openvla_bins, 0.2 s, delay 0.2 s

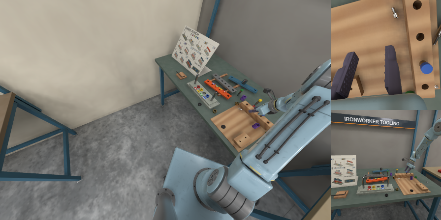R 575 -11 700, -23 12 97, 88 -39 26, 41. Camera 699, 0 -54 -84

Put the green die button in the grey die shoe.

154 154 120 133 127 129 146
